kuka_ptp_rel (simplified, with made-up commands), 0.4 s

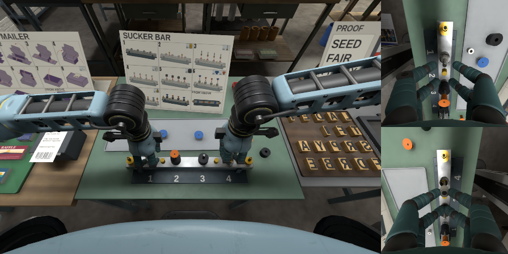R joints 111 44 -112 137 -84 75 90, 310 -113 131, 0 0 -100, -100 1 0, 11, tips 19 -14 130, 19 13 130, -19 6 128, -19 -6 128. L joints 78 49 -85 137 -99 93 88, 311 120 112, 0 0 -100, 100 0 0, 27, tips 19 22 131, 19 -21 131, -19 -16 130, -19 16 130. Torso joints 735. Base. Head 0 57. Camera 123 0 561, 54 0 -84, 0 -100 0

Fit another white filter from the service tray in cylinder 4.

R: PTP_REL {A1 -2.96, A2 -1.02, A3 -2.67, A4 -0.63, A5 -4.78, A6 -2.14, A7 1.11}
R: GRIP(0.0)
R: SET_index({index_x 0.0, index_y -1.1, index_z -0.3})
L: PTP_REL {A1 0.72, A2 1.97, A3 2.01, A4 -5.25, A5 1.60, A6 0.48, A7 1.07}
L: GRIP(29.9)
L: SET_thumb({thumb_x 0.1, thumb_y -1.2, thumb_z 0.0})
L: SET_middle({middle_x 0.0, middle_y -1.8, middle_z -0.1})
L: SET_ring({ring_x 0.0, ring_y 1.3, ring_z 0.1})
